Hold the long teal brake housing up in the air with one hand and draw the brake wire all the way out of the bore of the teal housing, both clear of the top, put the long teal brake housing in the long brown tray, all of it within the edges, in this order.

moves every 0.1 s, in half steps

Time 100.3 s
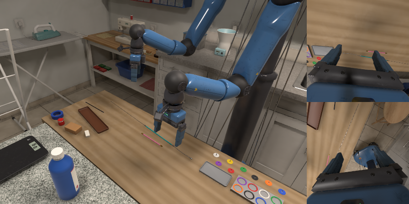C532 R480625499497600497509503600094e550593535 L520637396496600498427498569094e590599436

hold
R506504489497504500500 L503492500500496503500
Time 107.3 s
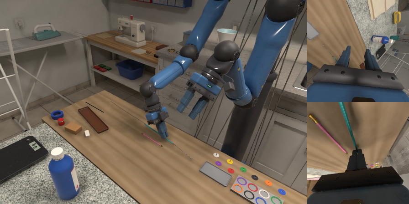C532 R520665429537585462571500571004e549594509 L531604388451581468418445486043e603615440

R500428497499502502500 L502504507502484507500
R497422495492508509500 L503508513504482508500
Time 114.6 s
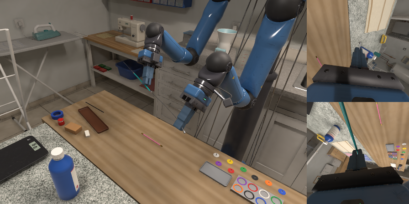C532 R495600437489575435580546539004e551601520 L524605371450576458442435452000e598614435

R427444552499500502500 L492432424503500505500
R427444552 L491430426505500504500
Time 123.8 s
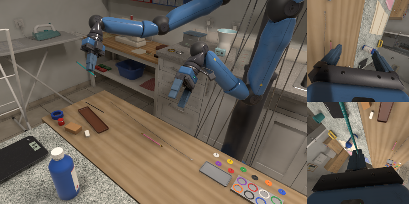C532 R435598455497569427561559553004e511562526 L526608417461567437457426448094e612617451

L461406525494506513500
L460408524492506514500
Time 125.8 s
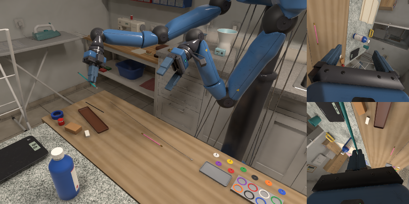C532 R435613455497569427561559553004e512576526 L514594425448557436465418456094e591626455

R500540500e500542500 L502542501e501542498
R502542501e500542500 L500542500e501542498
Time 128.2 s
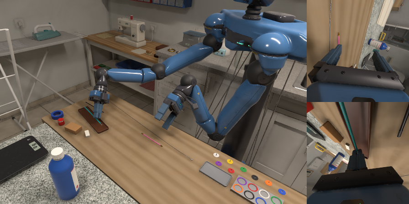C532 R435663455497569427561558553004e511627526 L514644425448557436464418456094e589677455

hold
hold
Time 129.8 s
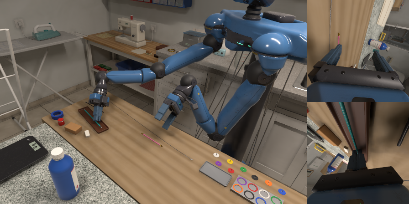C532 R435667455498568427561559553004e511626526 L514644425448557436465418456094e589677455

R500500500
hold
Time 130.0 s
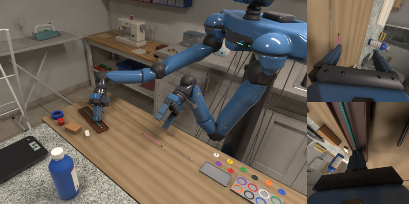C532 R435667455498568427561559553004e511626526 L514644425448557436465418456094e589677455

hold
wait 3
R501496498500500500510
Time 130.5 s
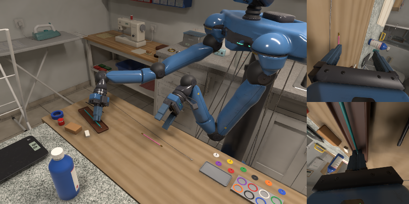C532 R435667455498568427561559553004e511626525 L514644425448557436464418456094e589677455

R500494497
R498494499
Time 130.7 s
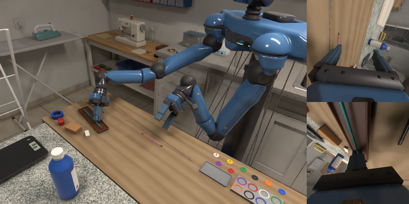C532 R434666454498568427561559553004e511625525 L514644425448557436464418456094e589677455

hold
hold
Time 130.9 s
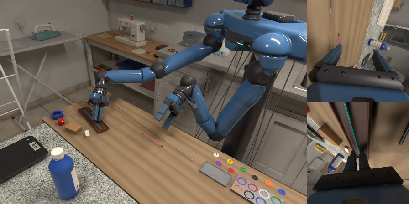C532 R434666454498568427561559553014e511625525 L514644425448557436464418456094e589677455

hold
hold
hold
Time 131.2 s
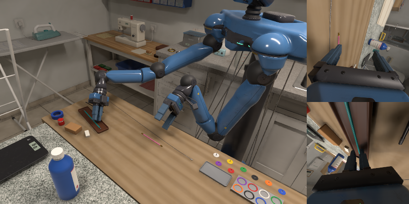C532 R434666454498568427561559553014e511625525 L514644425448557436464418456094e589677455

R500486500
R500470500500500500521
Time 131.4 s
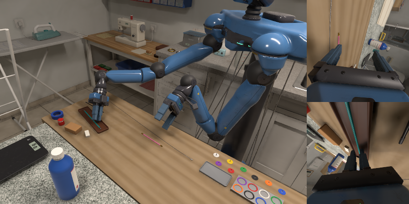C532 R434665454498568427561559553014e511625525 L514644425448557436464418456094e589677455

R504452501
R507440503500500500540
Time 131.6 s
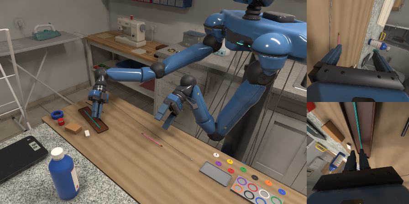C532 R434660454498568427561559553014e511625525 L514644425448557436464418456094e589677455

R512430507500500500540
R517426511500500500540
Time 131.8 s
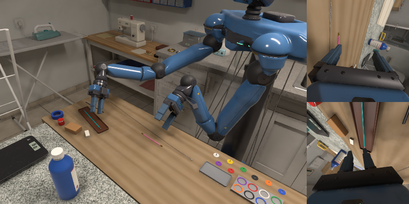C532 R436652455497568427561559553038e511626526 L514644425448557436464418456094e589677455

R521436512500500500540
R521446512500500500540
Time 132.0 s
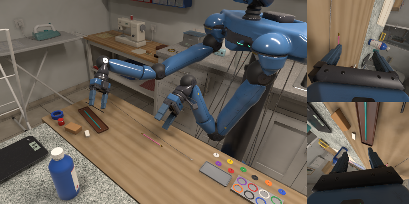C532 R438645456497568427561559553067e511628526 L514644425448557436464418456094e589677455

R517460511500498500527
R512472507
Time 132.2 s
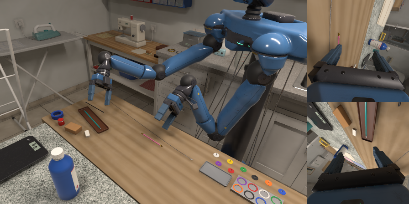C532 R440640458497568427561559553094e512628526 L514644425448557436464418456094e589677455

R507486503
hold
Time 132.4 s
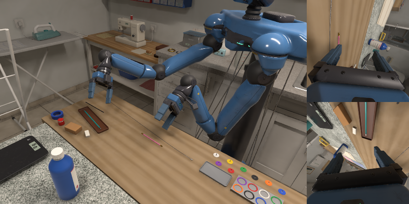C532 R441638458497568427561559553094e512628526 L514644425448557436464418456094e589677455

hold
hold
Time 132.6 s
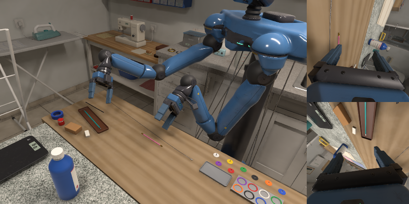C532 R441639458498568427561559553094e512628527 L514644425448557436464418456094e589677455

hold
hold
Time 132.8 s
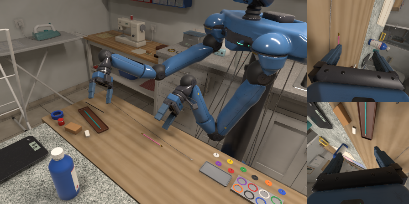C532 R441639458498568427561559553094e512628527 L514644425448557436464418456094e589677455

hold
hold
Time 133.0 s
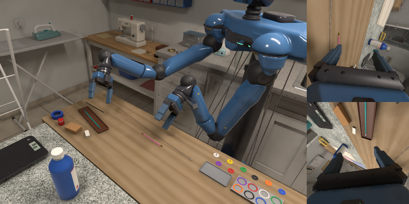C532 R441639458498568427561559553094e512628527 L514644425448557436464418456094e589677455

hold
hold
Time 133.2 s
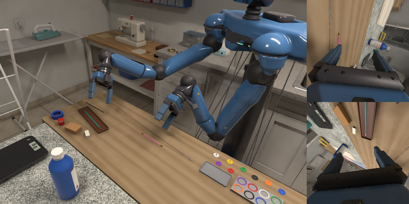C532 R441639458498568427561559553094e512628526 L514644425448557436464418456094e589677455

done
